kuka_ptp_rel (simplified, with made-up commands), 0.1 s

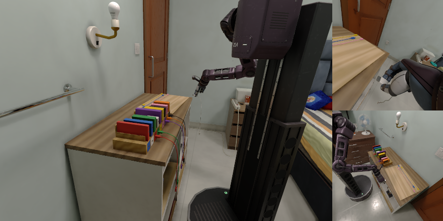R joints -47 12 46 107 2 -60 96, 72 -537 879, 28 -13 -95, -42 -91 0, 11, tips 12 29 104, 20 52 105, 6 53 105, -8 36 47, -18 35 43. Torso joints 821. Base. Camera 560 661 1214, -20 -92 -34, -98 20 3

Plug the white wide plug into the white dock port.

GRIP(0.0)
